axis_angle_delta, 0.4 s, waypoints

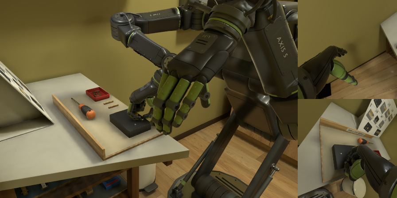R 412 -101 33, -1 1 -100, 80 -60 -1, 0, tips 18 36 106, 22 55 108, 6 45 63, -10 43 56, -22 42 51. L 558 226 265, 0 0 -100, -100 0 0, 96, tips 15 12 123, 21 -106 124, 4 -106 125, -13 -107 122, -28 -104 102. Base. Camera 833 483 470, -55 -71 -44, -80 60 2

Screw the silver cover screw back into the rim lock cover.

right position: -0.1 0.2 -0.1; rotation: -0.05 0.01 -1.00 12.0; thumb: 0.1 0.2 -0.1; index: -0.1 -0.3 -0.1; middle: 0.0 0.0 0.0; ring: 0.0 0.0 0.0; little: 0.1 -0.1 0.1
left position: 0.0 0.0 0.0
base: 0.0 0.0 0.0
